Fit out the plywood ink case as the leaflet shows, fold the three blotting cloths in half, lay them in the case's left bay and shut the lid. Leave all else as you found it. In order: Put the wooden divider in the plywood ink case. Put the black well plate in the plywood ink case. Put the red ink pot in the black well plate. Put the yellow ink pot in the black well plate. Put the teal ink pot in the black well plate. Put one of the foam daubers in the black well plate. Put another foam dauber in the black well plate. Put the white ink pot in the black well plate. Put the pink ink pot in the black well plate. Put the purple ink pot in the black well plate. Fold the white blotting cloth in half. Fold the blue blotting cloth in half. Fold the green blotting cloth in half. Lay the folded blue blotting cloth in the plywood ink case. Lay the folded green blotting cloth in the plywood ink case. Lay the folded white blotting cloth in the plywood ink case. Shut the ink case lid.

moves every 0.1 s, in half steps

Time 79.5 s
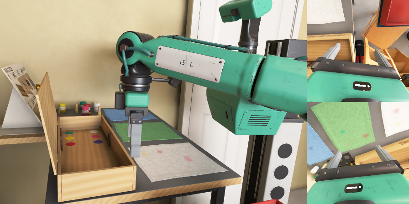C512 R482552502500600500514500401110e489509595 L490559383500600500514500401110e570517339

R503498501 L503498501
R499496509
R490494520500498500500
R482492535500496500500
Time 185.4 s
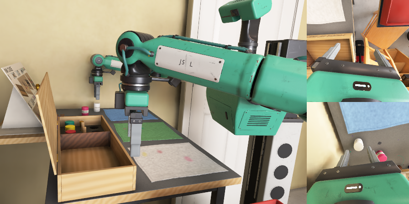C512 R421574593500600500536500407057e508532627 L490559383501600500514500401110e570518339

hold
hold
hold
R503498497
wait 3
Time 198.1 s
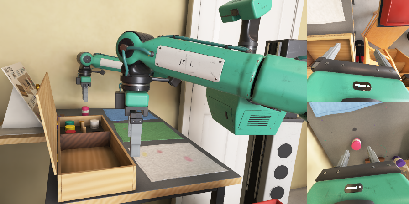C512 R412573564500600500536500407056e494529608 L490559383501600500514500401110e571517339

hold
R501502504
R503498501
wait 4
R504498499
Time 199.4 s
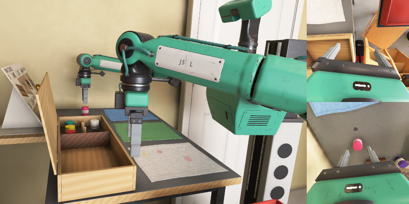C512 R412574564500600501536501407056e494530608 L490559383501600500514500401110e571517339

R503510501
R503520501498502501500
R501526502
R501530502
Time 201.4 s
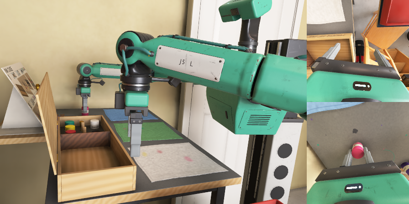C512 R412586564500600500535500406035e495535609 L490559383501600500514500401110e571517339

hold
hold
R503484501
R503470501
R501450502
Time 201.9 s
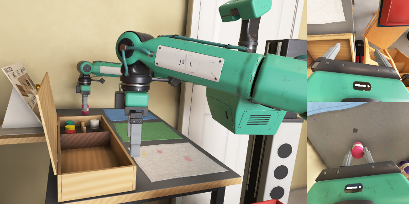C512 R412582564500600500535500406035e495534609 L490559383501600500514500401110e571517339

R502436499
R502426499
R504426494
R512440477
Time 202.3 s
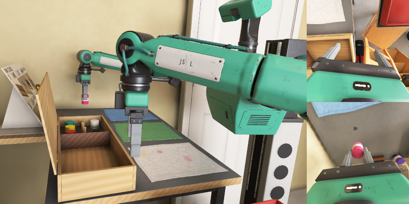C512 R412568563500600500535500406035e494528608 L490559383501600500514500401110e571517339

R520460458e491482486
R526482439e491490484
R530492429
R532498424
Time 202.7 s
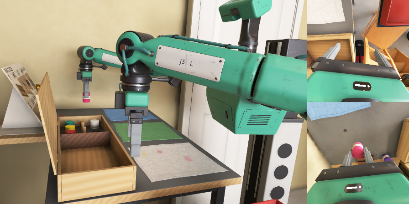C512 R417564550500600500535500406035e492526605 L490559383501600500514500401110e571517339

R534496424
R534496424
R533498426
R533498426e485500467
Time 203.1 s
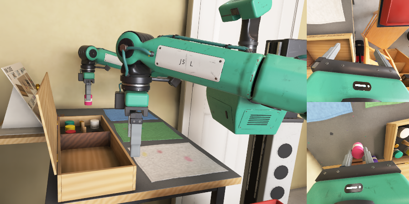C512 R424564534500600500535500406035e490527600 L490559383501600500514500401110e571517339

R533498426e484498463
R532496424e486498463
R533496426
R533496426
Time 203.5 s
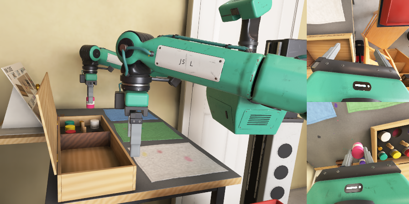C512 R431564518500600500535500406035e487526593 L490559383501600500514500401110e571517339

R533498426
R533498426
R533498426
R533498426
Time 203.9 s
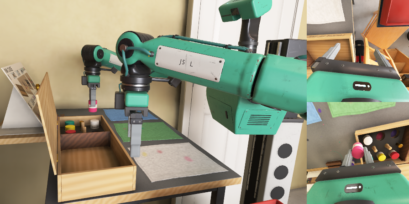C512 R437564502500600500535500406035e484527583 L490559383501600500514500401110e571517339

R533496426498498501500e487494445
R534498424
R533502426
R527518434
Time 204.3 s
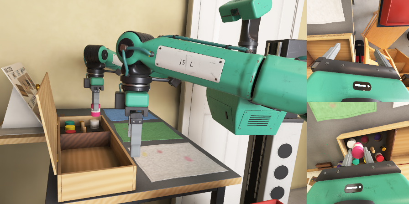C512 R444564486500600500536500407035e482527572 L490559382501600500514500401110e571517339

R521532447
R513544468
R507546489
R502538499
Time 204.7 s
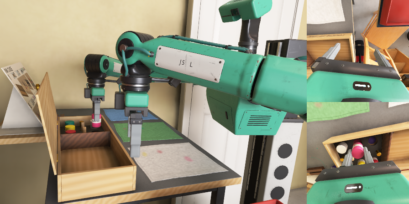C512 R446574480500600499536500407035e481531566 L490559383501600500514500401110e570517339

R503526501
R503512501
hold
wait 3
R501498504
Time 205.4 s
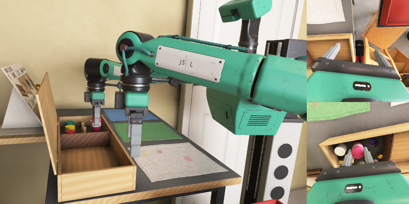C512 R446577480500600499536499407035e481534567 L490559383501600500514500401110e571517339

hold
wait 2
R503500503
R503504503
R503508503
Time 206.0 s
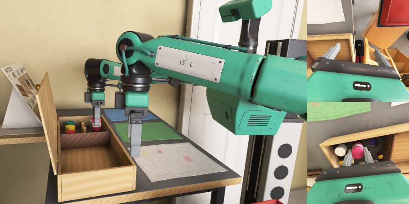C512 R446577480500600499536499407035e482534567 L490559383501600500514500401110e570517339

R503510503e499498498
R503510503e499498496
R501510502
R501510502
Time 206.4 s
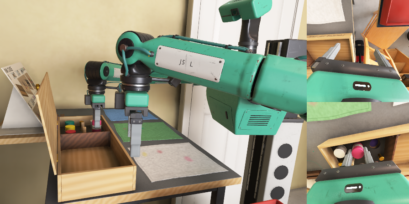C512 R446580480500600499536499407035e482534567 L490559383501600500514500401110e570517339

R503510501
R503510503
R503510503
R501508502
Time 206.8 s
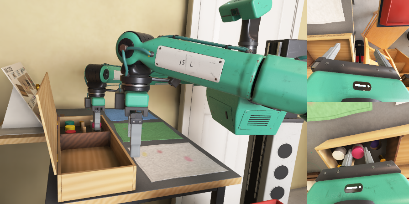C512 R447582480500600499536499407035e482536567 L490559383501600500514500401110e570517339

R501508502
R503510501
hold
R503498501
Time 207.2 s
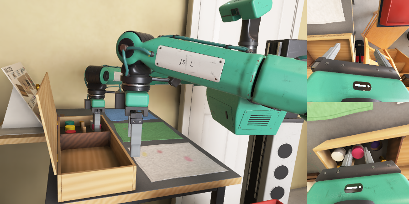C512 R446584480500600499536500407035e482536567 L490559383501600500514500401110e570517339

hold
hold
hold
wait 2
R501498504500500500510
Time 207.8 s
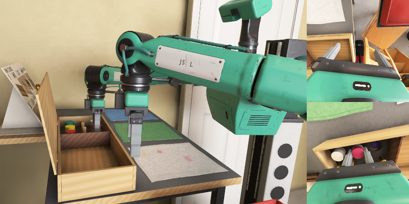C512 R447584480500600499536499407035e482536567 L490559383501600500514500401110e570517339

R501498504500500500508
hold
R503498501
hold
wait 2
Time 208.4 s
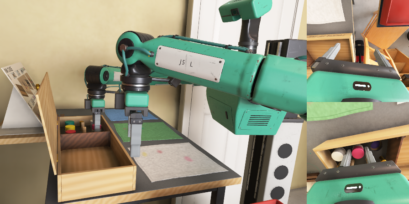C512 R447584480500600499536500407043e482536567 L490559383501600500514500401110e570517339

R503486501
R503470501
R501452502
R499442504
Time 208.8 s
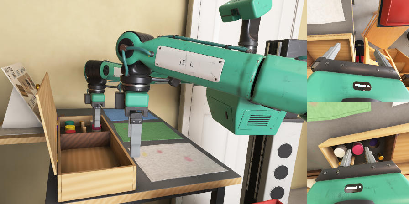C512 R446577480500600499536499407043e482534567 L490559383501600500514500401110e571517339

R491442511499500503500
R480450523499500504503
R464470539499500509500
R451486550495500512500
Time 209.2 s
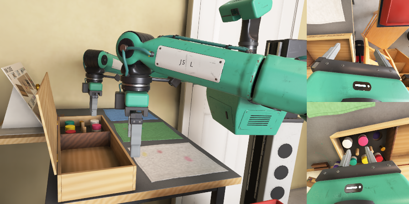C512 R441569486495600498536500407046e482529570 L490559382501600500514500401110e570517339

R443494556494500514500e505492541
R441494559494500514504
R443494558494500514500
R445496558494502514500
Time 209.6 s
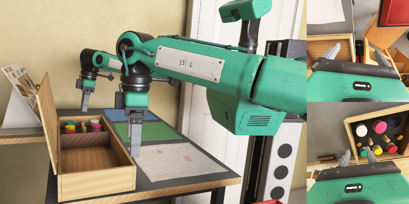C512 R428568497485599494536500407050e483528579 L490559383501600500514500401110e570518339

R445498558496502514500
R443496558496500514504
R442496554494500514500
R441500546494500514500
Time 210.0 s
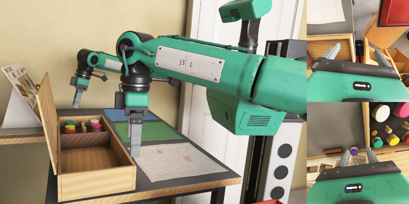C512 R415567508476597491535500406054e485529587 L490559383501600500514500401110e571518339

R437510527496500514500
R436518504496500514500e492506475
R442520489495500512500
R452518488497500509500
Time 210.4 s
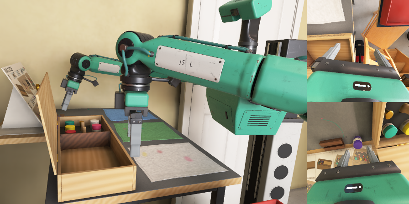C512 R402571509468594488535500407054e484531584 L490559382501600500514500401110e571517339

R467514488498500507500
R479508492
R489502497499500503500
R498500501499500503500
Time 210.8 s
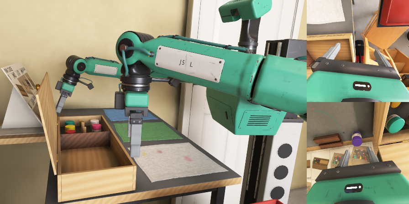C512 R398573507466593487536500407054e483532580 L490559383501600500514500401110e571517339

hold
hold
R501504502
R501512502
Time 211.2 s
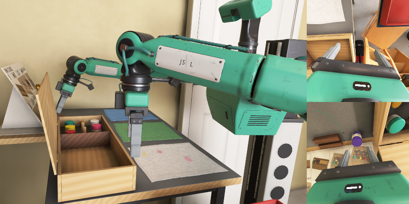C512 R398574507465593487536500407054e483532580 L490559383501600500514500401110e571517339

R503520501
R503526501
R501532504
R501534504
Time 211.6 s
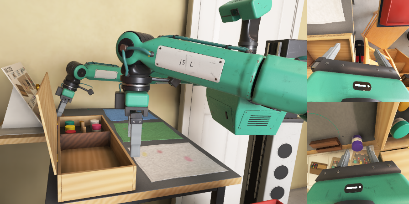C512 R398580507465593487536500407054e484535580 L490559383501600500514500401110e571517339

R503530501
R503526501
R503520501
R501512502
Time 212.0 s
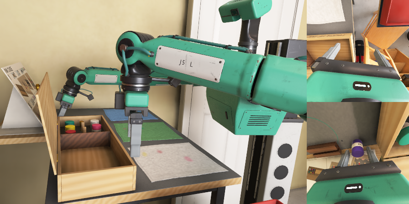C512 R398586507465593487536500407054e484539580 L490559383501600500514500401110e571517339

hold
hold
R503498503
hold
R503498503498500501476
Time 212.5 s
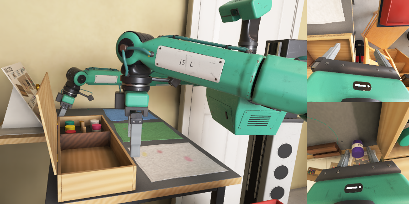C512 R398586507465593487536500407054e484539580 L490559383501600500514500401110e571517339

R503498501e499494498
hold
hold
hold
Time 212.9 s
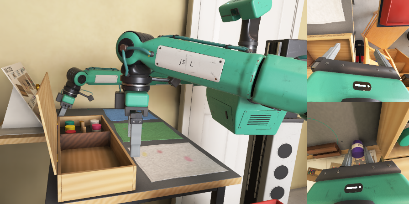C512 R398586507465593487536500407035e484538581 L490559383501600500514500401110e571517339

R503498501500500500494
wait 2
R503484503
R505468503
R510450505
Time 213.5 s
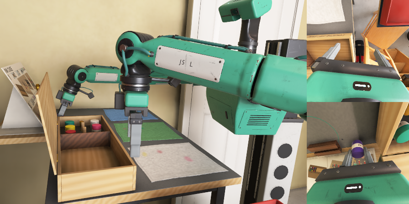C512 R398582507465593486536500407035e484537581 L490559383501600500514500401110e571517339

R516440505
R528432510
R539430510
R547440504
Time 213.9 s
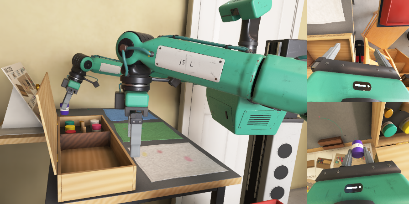C512 R404568509464592486536500407035e485532586 L490559383501600500514500401110e571517339

R554454491
R558474471e501488504
R561488453e497492490
R560496445e493496479
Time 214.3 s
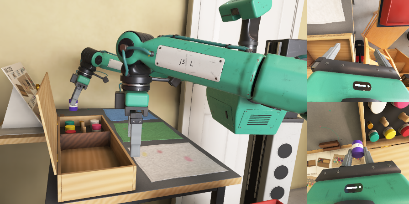C512 R416564502465593487535500406035e485529588 L490559383501600500514500401110e571517339

R561498442e491498473
R561496442
R562498444
R562496444
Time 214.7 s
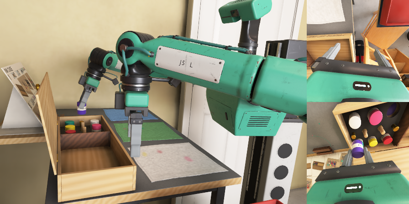C512 R429564489465593487536500407035e484528583 L490559383501600500514500401110e570518339

R562498444
R562498444
R561498442
R563498442
